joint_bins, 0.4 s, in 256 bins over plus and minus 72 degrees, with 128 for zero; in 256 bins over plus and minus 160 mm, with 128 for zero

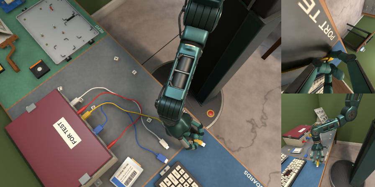R joints -40 1 74 7 -75 -81, 242 288 808, -36 63 -69, -33 60 73, 23, tips 0 29 107, 13 8 151, -13 7 150. Torso joints 823. Base. Camera 444 300 1594, -15 -31 -94, -87 50 -3

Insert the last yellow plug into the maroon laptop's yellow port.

129 123 145 128 117 133 33 128 128 128 128 128 128 128 128 128 128 128 128 128
